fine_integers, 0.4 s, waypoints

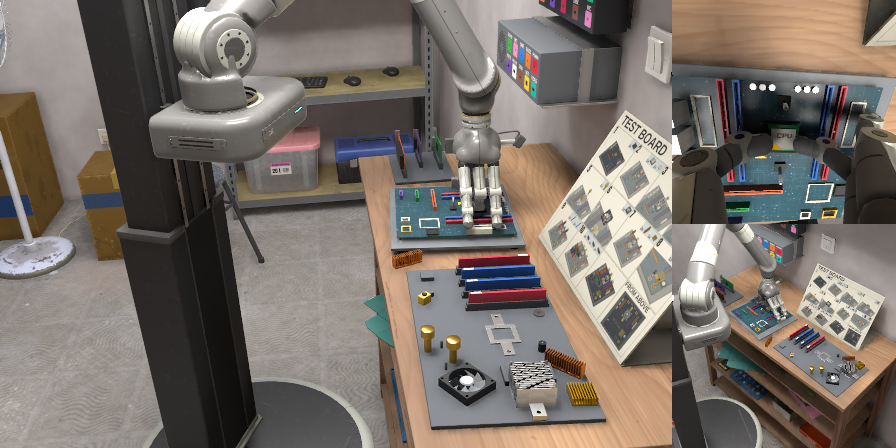R 481 285 37, 3 -7 -100, 30 -95 8, 22, tips 0 -25 158, 30 102 174, 0 21 160, -30 118 163. Base. Camera 713 -1104 717, -33 83 -46, 94 34 -7
48136,28502,3722,30306,4660,284,2232,0,-2485,15764,3034,10231,17373,0,2077,15997,-3034,11774,16311,0,0,0

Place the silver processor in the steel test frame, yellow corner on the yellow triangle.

47979,28633,3806,30122,4638,177,1887,0,-2432,15758,3034,10073,17423,0,1899,15934,-3034,11905,16247,6,0,4
